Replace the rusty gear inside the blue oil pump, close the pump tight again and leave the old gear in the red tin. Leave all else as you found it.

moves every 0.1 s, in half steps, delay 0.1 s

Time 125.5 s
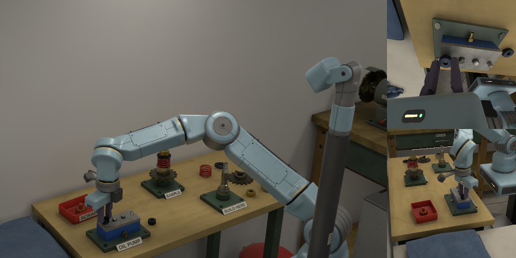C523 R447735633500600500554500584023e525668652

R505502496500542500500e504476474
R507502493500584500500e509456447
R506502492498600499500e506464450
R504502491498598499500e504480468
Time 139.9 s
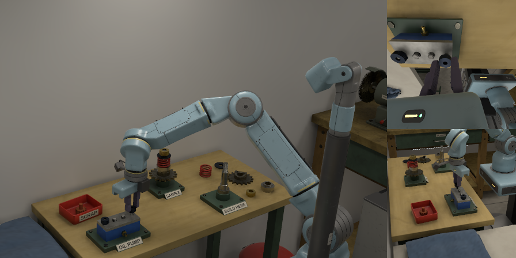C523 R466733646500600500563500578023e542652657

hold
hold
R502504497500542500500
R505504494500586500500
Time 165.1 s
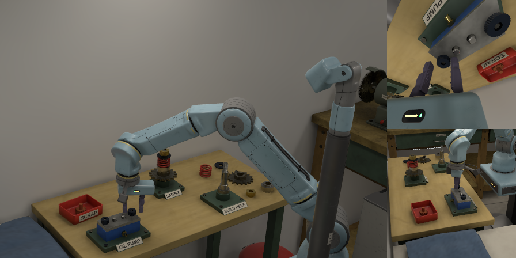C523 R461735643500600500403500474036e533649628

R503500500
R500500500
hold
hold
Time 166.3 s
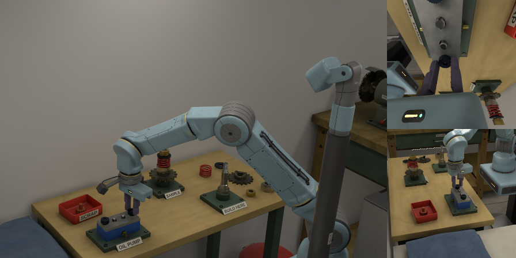C523 R462735646501600500434501575024e532649621

R510502503499618502500
R512502501498622499500
R510500500498612499500
R510502497500590500500
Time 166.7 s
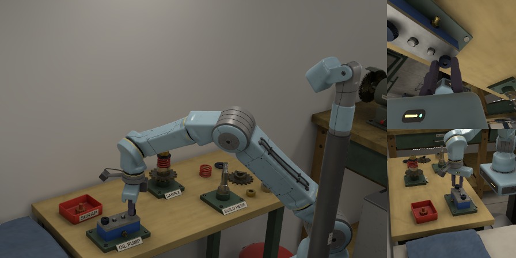C523 R464735647500600500516500599024e531650613

R507500497500564500500e501502481
R504502498500546500500
R503502500498532499500e494508481
R501502498500520500500
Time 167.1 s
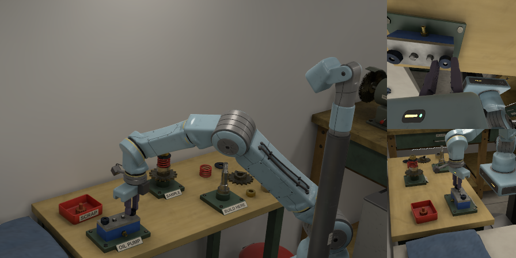C523 R466735646500600500556500583024e531651608

R501502498500512500500
hold
Re497506493
hold
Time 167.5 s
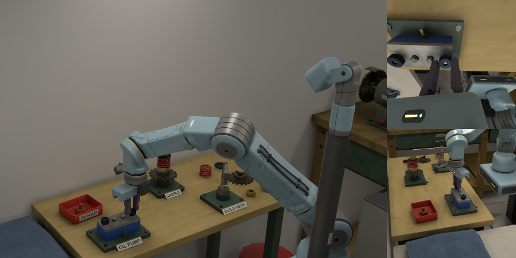C523 R466735646500600500562500578024e530651606

hold
hold
R500502500500500500512
hold
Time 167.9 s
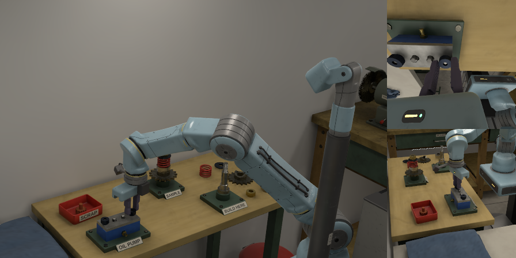C523 R466735646500600500562500578024e530652605

hold
hold
R500498500
R500494500
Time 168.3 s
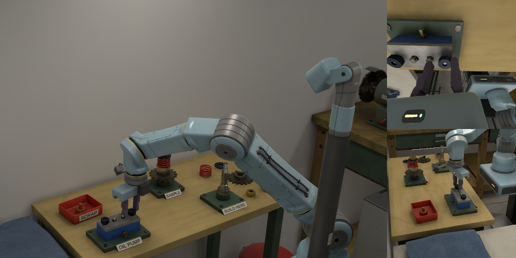C523 R466735646500600500562500578036e530652605

R503486502e503496492
R506476502500498503500
R514466501503492507508
R526458499503484512500
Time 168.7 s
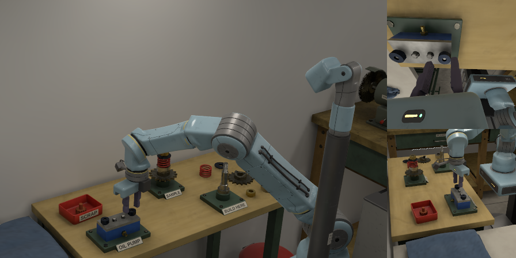C523 R467731646498600500561501579036e531651604

R536454494505478516516
R543454492508474520500
R546456491510472524512
R546456491511470525500
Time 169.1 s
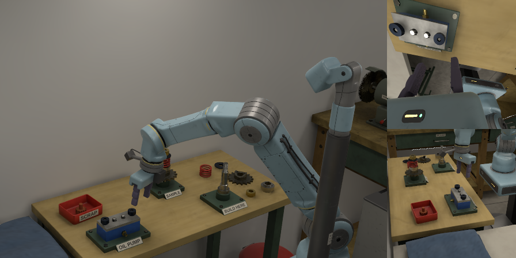C523 R475722645484599503546504589055e544639603

R546456491514470522510
R543460492513474519500
R535468493510478517503
R524478495506486512500
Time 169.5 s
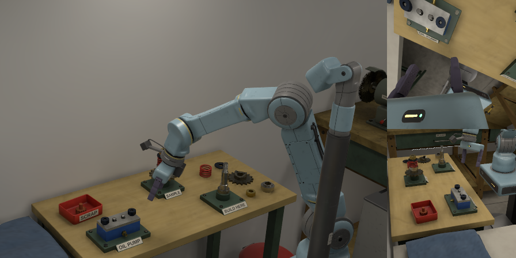C523 R484713643467594507526502597071e564628606

R512488497504492505500
hold
hold
R499500502500500500500
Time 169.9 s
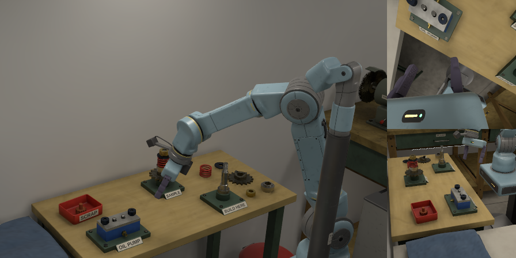C523 R487710643463593507520500598072e572625608

hold
hold
hold
hold
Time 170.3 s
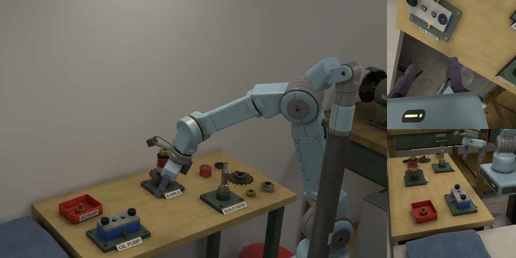C523 R487710643463593507520500598072e572625608

hold
hold
hold
hold
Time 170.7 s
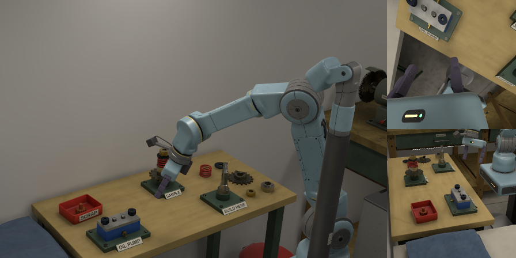C523 R487710643463593507520500598072e572625608

done
